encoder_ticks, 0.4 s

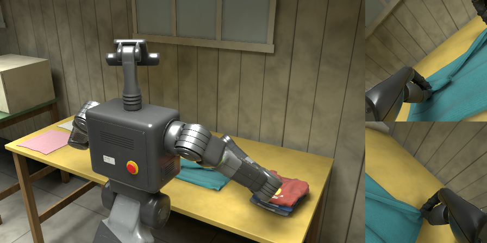R joints 41 37 -59 105 16 -65 53, 516 -130 60, 17 2 -98, 97 15 17, 0, tips 16 45 123, 23 50 126, 7 48 124, -13 47 121, -28 49 109. L joints 32 48 -75 122 -19 -71 86, 427 161 39, 41 1 -91, -91 -1 -41, 0, tips 16 -40 125, 22 -53 126, 5 -51 127, -13 -47 122, -28 -49 109. Torso joints 337. Base. Camera -831 -707 905, 78 49 -39, 52 -85 -2
2515,2466,1376,3244,2231,1311,2657,0,16,45,123,23,50,126,7,48,124,-13,47,121,-28,49,109,2416,2591,1198,3431,1833,1239,3025,0,16,-40,125,22,-53,126,5,-51,127,-13,-47,122,-28,-49,109,337,0,0,2048

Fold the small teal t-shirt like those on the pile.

2444,2492,1378,3299,2113,1346,2716,0,22,83,99,17,24,112,5,38,119,-13,47,121,-28,48,109,2416,2591,1198,3431,1833,1239,3025,0,21,-85,99,18,-27,113,5,-36,118,-13,-47,122,-28,-49,109,337,0,0,2048
